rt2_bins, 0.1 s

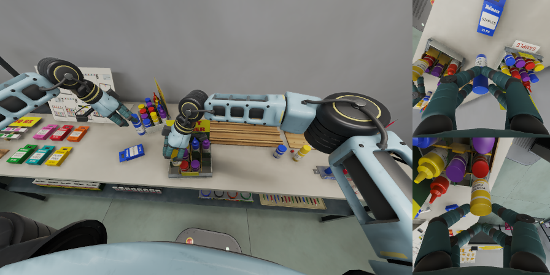R 373 183 172, -16 44 -89, -95 -32 2, 31, tips 19 -24 131, 19 23 131, -19 7 126, -19 -6 126. L 466 370 220, 27 -23 -94, 65 76 0, 0, tips 18 7 130, 19 -7 131, -19 -23 131, -19 21 131. Base. Camera 129 14 596, 62 9 -78, 15 -99 0

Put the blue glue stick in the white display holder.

0 128 129 126 128 128 128 219 128 128 128 128 128 128 128 128 128 128 128 128 128 128 128 128 128 128 255 128 128 128 128 128 128 128 128 128 128 128 128 128 128 128
